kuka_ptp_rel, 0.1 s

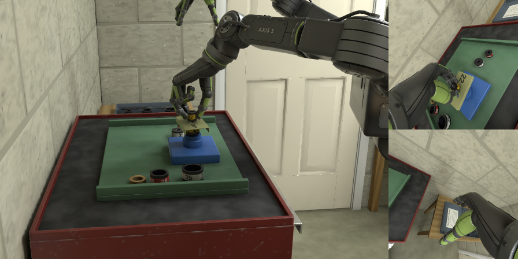R joints 116 34 -78 79 -100 94 -136, 563 -175 272, 0 0 -100, 100 0 0, 96, tips 15 -12 123, 21 106 124, 4 106 125, -13 107 122, -28 104 102. L joints 132 59 -121 109 88 -59 39, 505 262 114, 0 1 -100, -98 19 0, 13, tips 17 -33 124, 24 -61 125, 6 -61 125, -10 -40 58, -21 -40 52. Torso joints 400. Base. Camera 324 1300 431, 16 -93 -32, -99 -17 0

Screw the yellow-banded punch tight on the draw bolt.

R: PTP_REL {A1 0.03, A2 -0.02, A3 0.01, A4 -0.05, A5 0.01, A6 0.02, A7 -0.02}
L: PTP_REL {A1 -3.69, A2 0.85, A3 4.10, A4 -3.02, A5 6.39, A6 -0.48, A7 -14.12}
L: GRIP(0.0)
